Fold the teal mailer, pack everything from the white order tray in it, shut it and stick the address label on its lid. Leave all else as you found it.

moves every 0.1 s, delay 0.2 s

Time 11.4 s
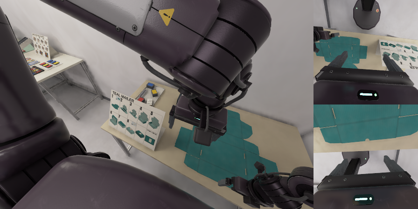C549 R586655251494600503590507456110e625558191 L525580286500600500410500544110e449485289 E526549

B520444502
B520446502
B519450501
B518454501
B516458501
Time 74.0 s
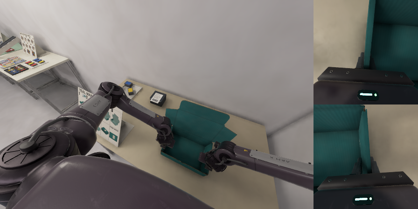C549 R576681288520595522589492455024e615569243 L515685318511597524589501455009e449577327 E526549

R499500500499500498490
R499499500500500499490
R500498499501500501490
R500498499501500502490
R500498500501500501492
R500498500501501501500
R500499500501501502500
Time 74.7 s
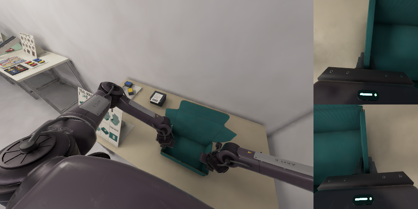C549 R576681288517596524589495455015e616568240 L515685318511597523589501455009e448577327 E526549

R499499500501500501500
hold
hold
hold
hold
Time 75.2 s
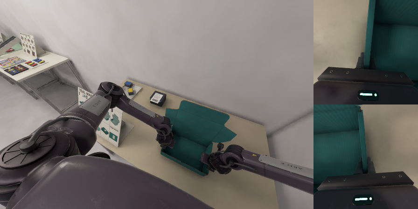C549 R576681288514596525589499455009e618567238 L515685318511597523589501455009e448577327 E526549

R498505500
R498510500
R499513500
R499516499
R499518499499501499503
R499517499
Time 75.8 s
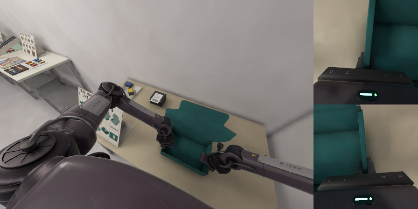C549 R577682289514596526589499455009e618568239 L516685319511597523589501455009e449577327 E526549

R499516499
R499517499499500499497
R500515500501501498497
R501515501e496512502
R500500500500500500500 L500500500500500500500
